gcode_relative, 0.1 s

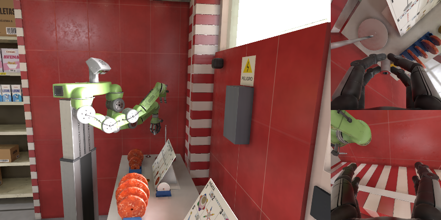R 403 479 683, -12 96 -26, -3 26 96, 126, tips 18 -74 147, 18 74 147, -18 74 147, -18 -74 147. L 295 588 301, 2 4 -100, -41 -91 -4, 1, tips 18 10 144, 18 -7 142, -18 -18 146, -18 18 146. Base. Camera 887 -1294 864, -25 95 -17, 97 26 1

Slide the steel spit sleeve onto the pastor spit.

T2 G91 G1 X3.0 Y1.8 Z7.3 A0.9 B0.0 C-3.9 S0.0
